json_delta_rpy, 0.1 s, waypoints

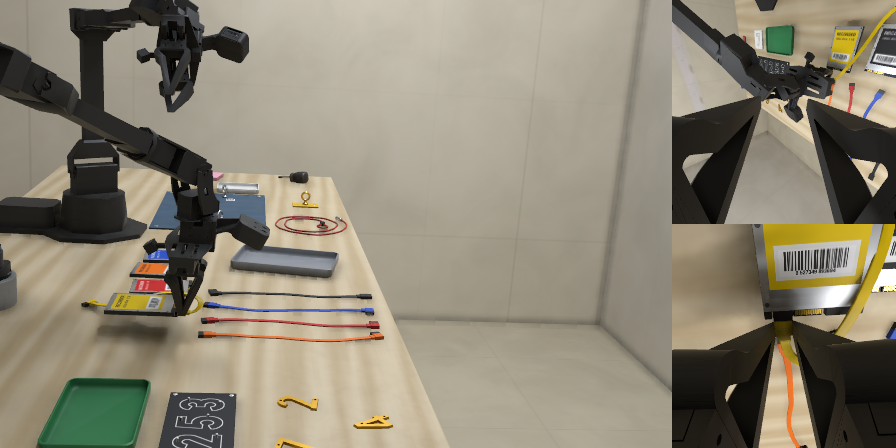R 324 -99 45, -3 6 -100, -2 100 6, 13. L 281 40 330, 6 -76 -65, 0 65 -76, 37. Camera 478 -1294 468, 5 97 -23, 100 -3 6

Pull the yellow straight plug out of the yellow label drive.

{"right": {"position": {"x": 1.8, "y": 1.8, "z": 34.4}, "rotation": {"roll": 5.7, "pitch": 3.3, "yaw": -10.3}, "grip": 0.05}, "left": {"position": {"x": 0.4, "y": 0.2, "z": -1.0}, "rotation": {"roll": 0.3, "pitch": 0.0, "yaw": -0.1}}}
